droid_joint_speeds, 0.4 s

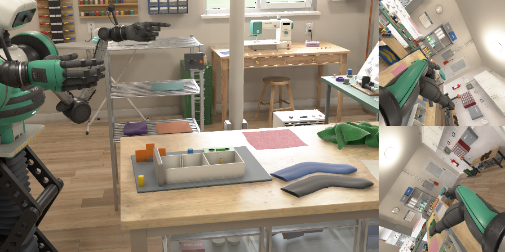R joints 3 35 49 140 -111 66 -87, 392 -344 490, 67 74 7, 74 -67 -5, 96, tips 15 -12 123, 21 106 124, 4 106 125, -13 107 122, -28 104 102. L joints 17 25 39 131 60 -67 81, 445 362 485, 67 -73 11, -74 -67 0, 72, tips 15 12 123, 16 -105 124, 6 -43 74, -10 -40 66, -22 -39 60. Torso joints 371. Base. Camera 768 -1518 713, -10 94 -31, 99 10 -2

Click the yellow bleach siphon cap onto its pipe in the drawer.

[0.00, 0.01, -0.01, 0.03, -0.02, 0.01, 0.04, 0.00, 0.000, 0.000, 0.000, 0.000, 0.000, 0.000, 0.000, 0.000, 0.000, 0.000, 0.000, 0.000, 0.000, 0.000, 0.000, -0.01, 0.00, 0.03, -0.02, 0.04, 0.00, -0.03, 0.25, 0.000, 0.000, 0.000, 0.000, 0.000, 0.000, 0.000, 0.000, 0.000, 0.000, 0.000, 0.000, 0.000, 0.000, 0.000, 0.000, 0.061, -0.235, 0.002]
